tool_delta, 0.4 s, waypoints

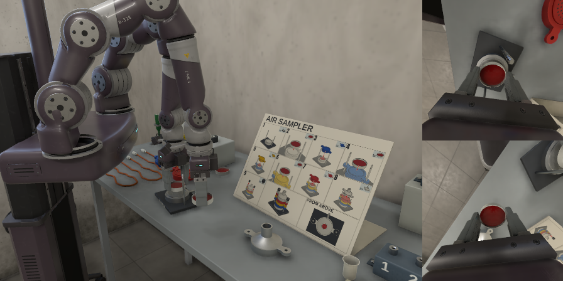R -38 408 767, 1 100 0, -2 0 100, 56. L -129 458 951, -1 100 1, 80 0 60, 56. Base. Camera 523, -1 31 95, 100 3 0

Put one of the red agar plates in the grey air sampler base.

R500500500500500500497 L499499518500500500497 B500500500
